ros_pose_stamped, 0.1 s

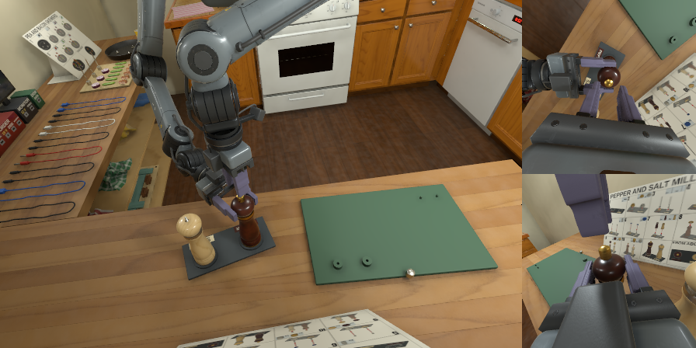R 532 110 156, 48 87 -9, 87 -49 0, 55. L 532 109 235, -1 0 -100, 59 81 0, 33. Base. Camera 898 328 686, -64 -28 -71, -29 95 -11
right_pose: {position: {x: 0.5324, y: 0.1099, z: 0.1559}, orientation: {x: -0.636, y: -0.374, z: -0.582, w: 0.342}}
right_gripper: {position: 0.0548}
left_pose: {position: {x: 0.5320, y: 0.1092, z: 0.2349}, orientation: {x: -0.311, y: -0.950, z: 0.000, w: 0.003}}
left_gripper: {position: 0.0325}
base: {forward: 0.0000, left: 0.0000, turn_left: 0.000}

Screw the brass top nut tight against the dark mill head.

right_pose: {position: {x: 0.5323, y: 0.1098, z: 0.1555}, orientation: {x: -0.637, y: -0.374, z: -0.581, w: 0.342}}
right_gripper: {position: 0.0448}
left_pose: {position: {x: 0.5319, y: 0.1092, z: 0.2279}, orientation: {x: -0.269, y: -0.963, z: 0.001, w: -0.001}}
